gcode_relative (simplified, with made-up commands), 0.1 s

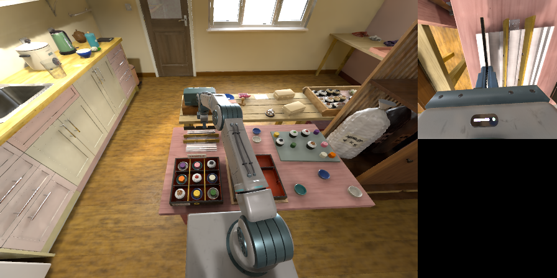R 744 137 868, 0 0 -100, -100 2 0, 3. Base. Camera 2 146 1570, 66 -4 -75, -5 -100 0

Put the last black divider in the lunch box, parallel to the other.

G91 G1 X-13.1 Y-8.7 Z15.0 A0.2 B0.2 C0.0 S0.4
